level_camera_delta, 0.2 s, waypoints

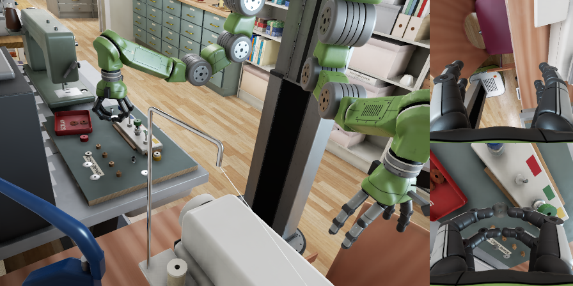R -285 533 959, -1 100 0, 100 1 -5, 21, tips 19 -19 131, 18 17 131, -18 8 127, -18 -9 127. L 366 444 458, 0 100 0, -93 0 -38, 126, tips 18 74 147, 18 -74 147, -18 -74 147, -18 74 147. Base. Camera 625, 6 52 85, 99 -12 0

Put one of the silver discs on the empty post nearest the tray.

R528485524501459499486t500505497i500494497m500503502r500497502 L500500500501502500500 B499500500
